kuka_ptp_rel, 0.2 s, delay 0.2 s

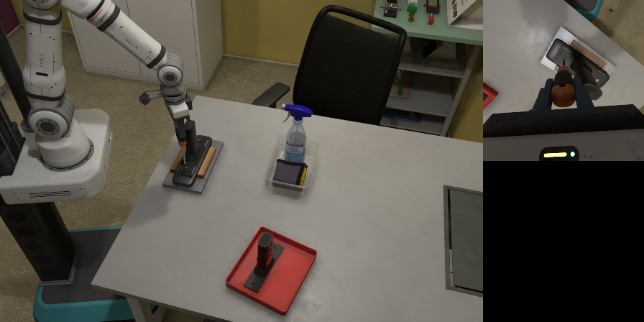R joints -1 8 132 0 39 162, 424 4 232, 1 0 -100, -31 95 0, 31. Torso joints 507. Base. Camera 551 -1079 1199, 4 69 -72, 100 -7 -1

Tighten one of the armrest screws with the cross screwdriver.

PTP_REL {A1 0.07, A2 0.02, A3 -0.03, A4 0.25, A5 0.19, A6 -22.90}
GRIP(21.6)
